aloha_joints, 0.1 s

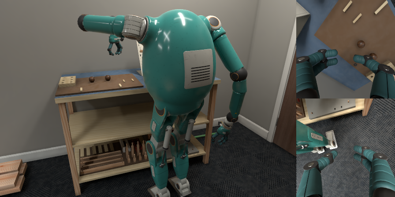R joints -33 17 -15 52 136 -15 -15, -99 -324 413, 30 13 -94, -24 -95 -21, 39, tips 0 -29 145, 12 28 147, -12 28 147. L joints 89 56 -71 92 94 -91 -5, 496 180 989, 0 0 -100, -51 86 0, 34, tips 0 26 130, 12 -25 131, -12 -26 131. Torso joints 485. Base. Camera -954 673 1237, 82 -43 -37, -47 -88 -1
[1.557, 0.973, -1.237, 1.600, 1.645, -1.580, -0.083, 0.27, 0.000, 0.026, 0.130, 0.012, -0.025, 0.131, -0.012, -0.026, 0.131, -0.573, 0.303, -0.255, 0.899, 2.377, -0.258, -0.255, 0.31, 0.000, -0.029, 0.145, 0.012, 0.028, 0.147, -0.012, 0.028, 0.147, 0.485, 0.000, 0.000, 0.000]

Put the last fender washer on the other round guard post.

[1.495, 0.984, -1.248, 1.455, 1.607, -1.538, -0.161, 0.27, 0.000, 0.026, 0.130, 0.012, -0.026, 0.131, -0.012, -0.026, 0.131, -0.574, 0.303, -0.254, 0.899, 2.377, -0.259, -0.255, 0.31, 0.000, -0.029, 0.145, 0.012, 0.028, 0.146, -0.012, 0.028, 0.146, 0.485, 0.000, 0.000, 0.000]
